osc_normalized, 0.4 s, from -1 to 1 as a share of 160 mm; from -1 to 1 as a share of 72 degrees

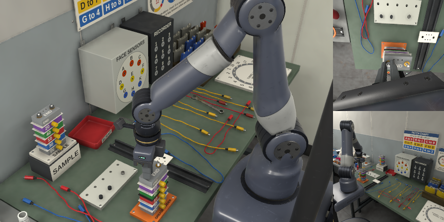R 347 192 169, 1 0 -100, 34 -94 0, 12. Base. Camera -93 826 943, 42 -69 -59, -85 -52 1

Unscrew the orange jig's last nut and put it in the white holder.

[0.000, 0.000, 0.000, 0.000, 0.002, 0.004, 0.52, 0.000, 0.000, 0.000]
